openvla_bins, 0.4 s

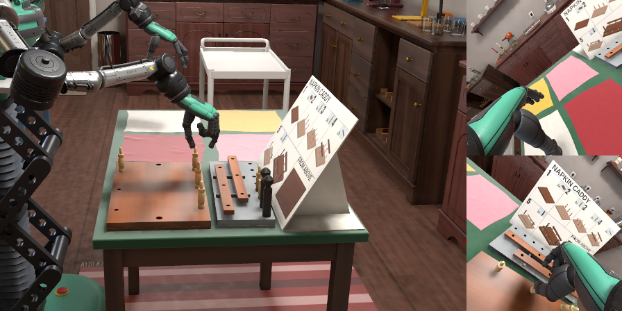R -79 -31 1583, -3 94 34, 99 -1 12, 19, tips 15 23 124, 15 71 125, 6 44 75, -10 40 66, -21 39 59. L -211 -282 1958, -2 94 34, -99 2 -12, 96, tips 15 12 123, 21 -106 124, 4 -106 125, -13 -107 122, -28 -104 102. Base. Camera 1406, 3 -94 -34

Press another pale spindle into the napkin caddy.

183 133 115 128 128 128 50 128 128 128 128 128 128 128 128 128 128 128 128 128 128 128 128 128 128 128 128 128 255 128 128 128 128 128 128 128 128 128 128 128 128 128 128 128 128 128 128
